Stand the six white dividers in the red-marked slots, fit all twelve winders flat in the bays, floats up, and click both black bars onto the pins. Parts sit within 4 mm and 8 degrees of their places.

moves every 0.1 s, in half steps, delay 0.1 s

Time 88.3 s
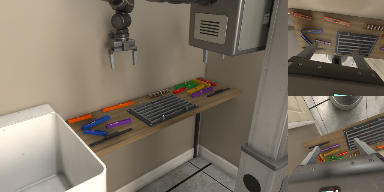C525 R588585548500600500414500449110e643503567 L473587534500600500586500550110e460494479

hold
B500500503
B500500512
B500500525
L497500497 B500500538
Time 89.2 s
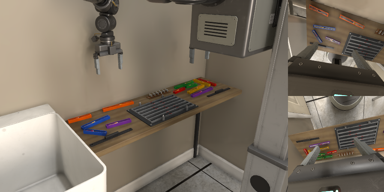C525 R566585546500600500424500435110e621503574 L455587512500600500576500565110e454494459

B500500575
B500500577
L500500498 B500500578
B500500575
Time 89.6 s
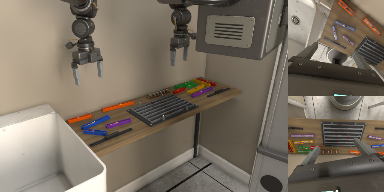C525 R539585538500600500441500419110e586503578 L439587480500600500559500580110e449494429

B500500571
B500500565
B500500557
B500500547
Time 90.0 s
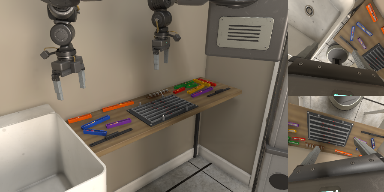C525 R517585526500600500459500409110e554503574 L431587448500600500542500591110e452494399

R503500503 L501498504 B500500537
B500500524
B500500512
R503500503 L503500505
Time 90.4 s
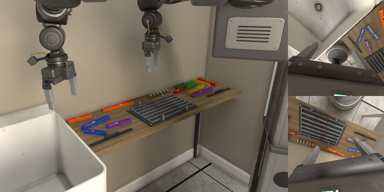C525 R508585519500600500468500405110e537503569 L429587433500600500533500595110e456494384

hold
L500500502
hold
hold
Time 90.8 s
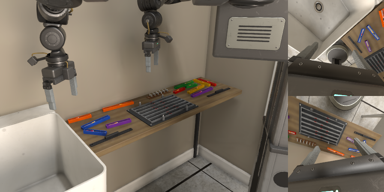C525 R508585519500600500468500405110e537503569 L430587433500600500532500595110e456494383

hold
hold
hold
R500506500e500506500 L500506500e500506500
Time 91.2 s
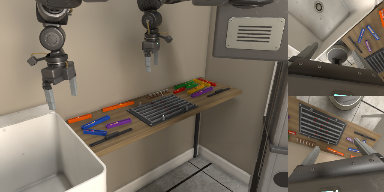C525 R508585519500600500468500405110e537503569 L429587433500600500532500595110e456494383

R500520500e500522500 L500522500e500522500
R500536500e500536500 L500536500e500536500
R500542500e500542500 L500542500e500542500
R500536500e500536500 L500536500e500536500
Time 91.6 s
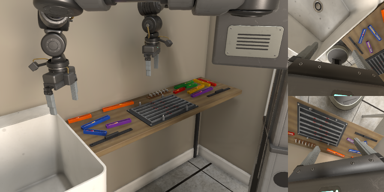C525 R508590519500600500468500405110e537507569 L429592433500600500533500595110e456498384

R500524500e500524500 L500524500e500526500
hold
hold
hold
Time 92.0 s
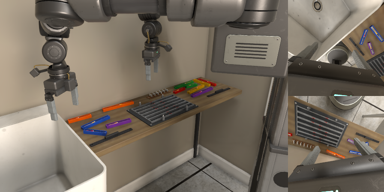C525 R508594519500600500468500405110e537513569 L429596433500600500532500595110e456504384

hold
hold
R503514520500504500493e513494509
R504528542502510501479e525490519
R506542565502516501500e537488526
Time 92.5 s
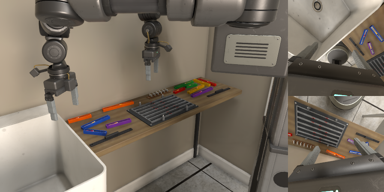C525 R508596520500600500467500406110e538512570 L429597433500600500533500595110e456504384

R507552581500520502480e546488530
R508558591501524504500e555502532
R509562595503524503486e554522526
R508562593503524503500e551526523
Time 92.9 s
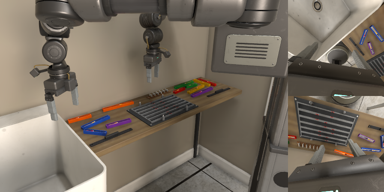C525 R509606536499600501454501411076e547511576 L429597433500600500533500595110e456504384

R508560591503522503485
R508560593503522503500 L501500498
R506560593503524503485
R506560593503524503500
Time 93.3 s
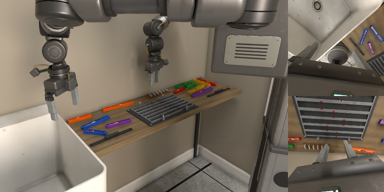C525 R511620556498600503439501421047e557517580 L429596433500600500533500595110e456504383

R508560591503524505487
R507558587503522505500
R505554581501520504495e505528495
R503546561501516504500e496522493
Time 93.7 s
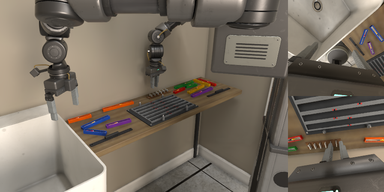C525 R512633576496600506426501433021e562524580 L430596433500600500533500595110e456504383

R501538539503510503500
R500528516502504501500
R499518506
R500512502
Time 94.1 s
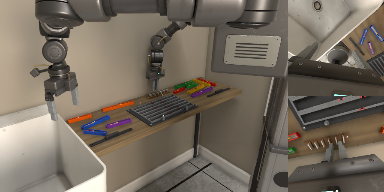C525 R512642586495600507421500439016e560529578 L429597433500600500532500595110e456504383

R500506500500500500500
hold
hold
L500500500
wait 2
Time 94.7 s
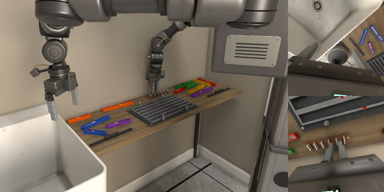C525 R513643586495600507421500439016e560530578 L429596433500600500532500595110e456504383

R497508497
R495518495
R497520497
R500516500
R500510500
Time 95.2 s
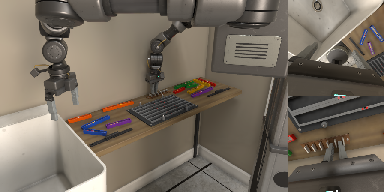C525 R512646586495600507421500439016e558532577 L429597433500600500533500595110e456504383

R500506500
hold
hold
R500498500500500500484
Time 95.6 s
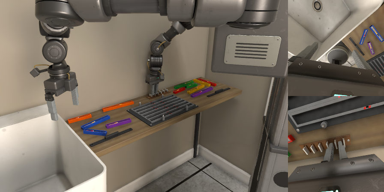C525 R512648586495600507421500439016e558533576 L430596433500600500533500595110e456504383

hold
R500500500
hold
hold
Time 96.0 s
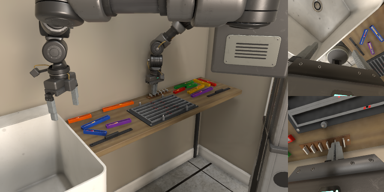C525 R512648586495600507421500439003e558533576 L430596433500600500532500595110e456504383

hold
R500482498
R501462498
R505452486
R511456470
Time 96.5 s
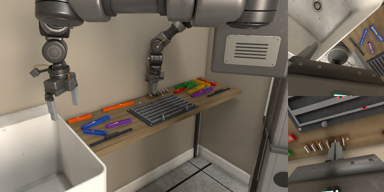C525 R512644586495600507421500439003e559531578 L429597433500600500533500595110e456504383

R521474443e519478512
R528492421e514490507
R531500410e511502503
R531500410e508510500
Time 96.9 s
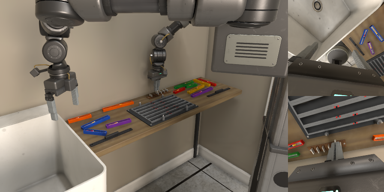C525 R516638574495600507421500439003e564526580 L430596433500600500532500595110e456504383

R527502425e501510498
R523508441e495510495
R512516464
R506520482
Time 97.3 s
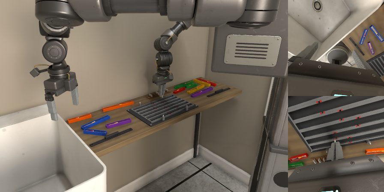C525 R522638558495600507421500439003e564528580 L430596433500600500532500595110e456504383

R503520495
R500518498
R500512500
R500506500
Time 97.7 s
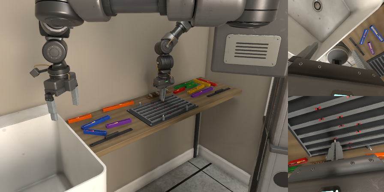C525 R523643556495600507421500439003e563531579 L429597433500600500533500595110e456504383

hold
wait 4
R502500500
R502502501
R503506503
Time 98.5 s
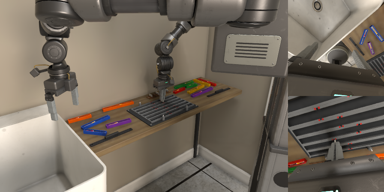C525 R523643556495600507421500439003e563532578 L429596433500600500533500595110e456504383

R502508501
R500508500
R500508500
R500510500
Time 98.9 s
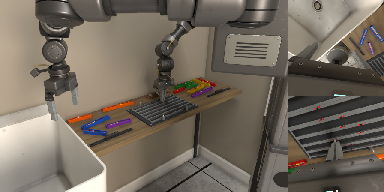C525 R523645556495600507421500439003e563532578 L430596433500600500533500595110e456504383

R502510500
R502508500
hold
R500500500
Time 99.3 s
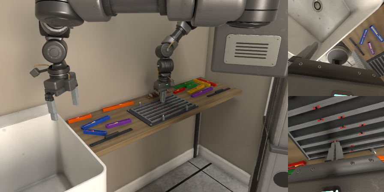C525 R523647557495600507421500439003e563534578 L429597433500600500533500595110e456504383

hold
hold
R500500500500500500512
hold
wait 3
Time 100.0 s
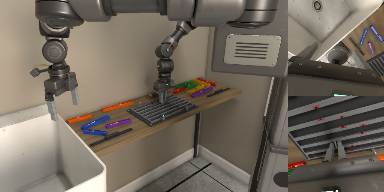C525 R523647557495600507421500439015e563534578 L429597433500600500533500595110e456504383

hold
R500490500
R498472500
R493464512
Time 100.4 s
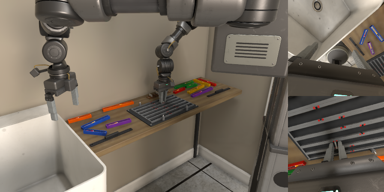C525 R523646557495600507421500439015e563533578 L429597433500600500533500595110e456504383

R481466531
R468478553
R458490572e484484500
R452498580e478490495
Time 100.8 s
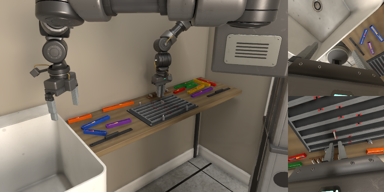C525 R519640563495600507421500439015e564529580 L430596433500600500532500595110e456504383

R453500575e473498490
R461502561e470502489
R475508541
R485514524
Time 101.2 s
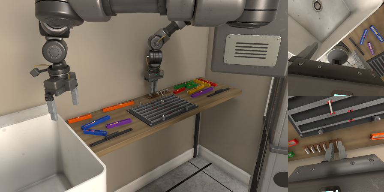C525 R509640579495600506421500439015e558528578 L429597433500600500532500595110e456504383

R495516512
R497514505
R499508502
hold
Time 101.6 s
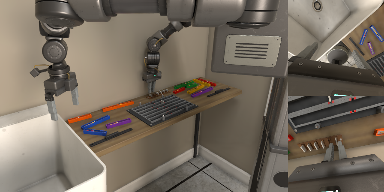C525 R507643582495600507421500439015e555531576 L429596433500600500533500595110e456504383

hold
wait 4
R500508498
R497516497500502500500
R497520497
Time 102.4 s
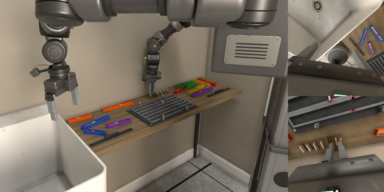C525 R507644582495600507421500439015e555531576 L430596433500600500533500595110e456504383

R500516500
R500510500
R500504500
hold
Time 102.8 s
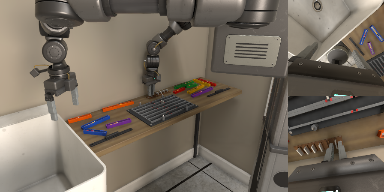C525 R507647582495600507420500439015e554534574 L429597433500600500533500595110e456504383

R500500500
R500500500500500500485
hold
hold
hold
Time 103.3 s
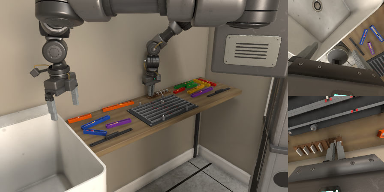C525 R507648582495600507420500439003e554534574 L429597433500600500533500595110e456504383

hold
hold
R500478500
R501458496
R501452479
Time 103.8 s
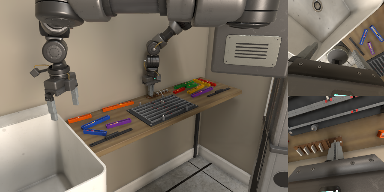C525 R507646582495600507420500439003e554533575 L429597433500600500532500595110e456504383

R503460454
R505476427e501484504
R505492404e489494497
R505502404
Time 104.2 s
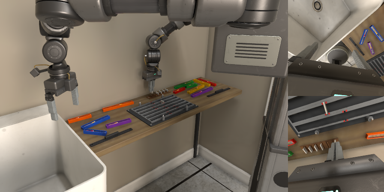C525 R508638573495600507420500440003e557528577 L430596433500600500532500595110e456504383

R505506420
R504512450
R502520473
R501522489
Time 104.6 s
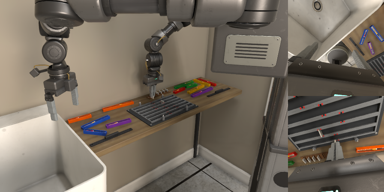C525 R509639556495600507420500439003e553530575 L429597433500600500532500595110e456504383

R500520498
R500514500
R500506500
hold
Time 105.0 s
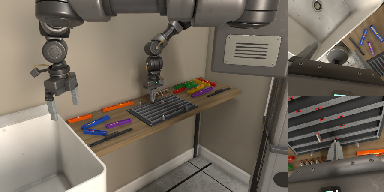C525 R509643555495600507420500439003e552533574 L429597433500600500533500595110e456504383

hold
R500500500
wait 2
R500502498
R500504498
R500506500
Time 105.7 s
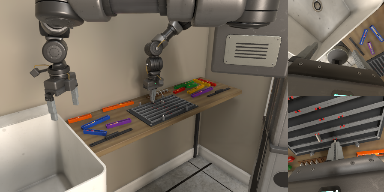C525 R509644555495600507420500439003e552533574 L429596433500600500532500595110e456504383

R500508500
R500508500
R500508500
R500510500
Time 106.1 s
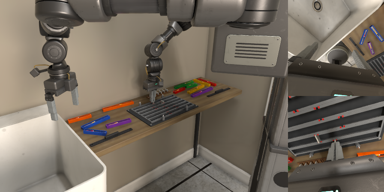C525 R509645555495600507420500439003e552534573 L429596433500600500533500595110e456504383

R500510500
R500508500
hold
hold
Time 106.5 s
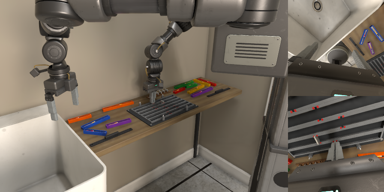C525 R509647555495600507420500439003e552536572 L430596433500600500533500595110e456504383

R500500500
hold
hold
hold
R500500500500500500512
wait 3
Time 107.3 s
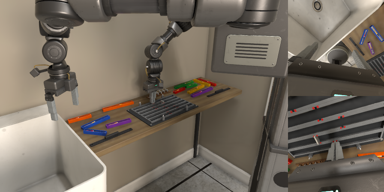C525 R509647555495600507420500439005e552536572 L430596433500600500533500595110e456504383

hold
hold
R500492500
R502476501
R507464511
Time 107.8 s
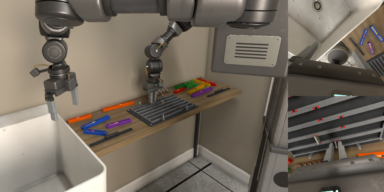C525 R508646555495600507420500439015e552535573 L429597433500600500532500595110e456504383

R518466531
R529476553
R539488573
R545498584e553482524
